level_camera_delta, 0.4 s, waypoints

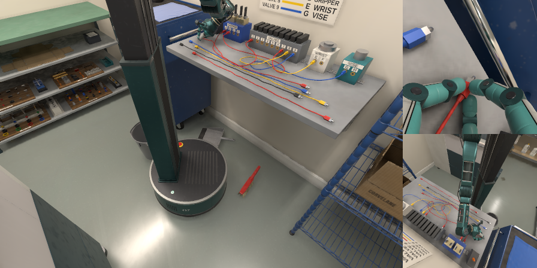R -24 492 1338, -53 60 60, 45 -40 80, 9, tips 0 -15 151, 7 4 153, -14 8 152. Base. Camera 1391, -2 72 69, 100 3 0

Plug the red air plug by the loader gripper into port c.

R500506499499500500518t500528482i467481467m534480472 B500500500
